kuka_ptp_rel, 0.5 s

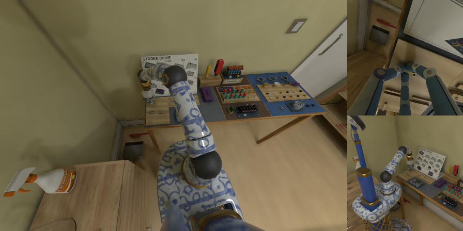R joints -4 59 22 70 -23 55 137, 618 164 15, 0 -1 -100, -30 -95 0, 5, tips 0 -8 146, 10 5 147, -10 5 147. Torso joints 527. Base. Head -14 57. Camera 8 134 728, 52 -13 -84, -25 -97 0

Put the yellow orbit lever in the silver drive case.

PTP_REL {A1 2.60, A2 -3.68, A3 2.14, A4 5.13, A5 -1.36, A6 -0.63, A7 -1.47}
GRIP(0.0)
SET_thumb({thumb_x 0.0, thumb_y 5.1, thumb_z -2.9})
SET_index({index_x -4.4, index_y -1.6, index_z -3.6})
SET_middle({middle_x 4.8, middle_y -2.9, middle_z -3.3})
SET_torso({t1 0.9})
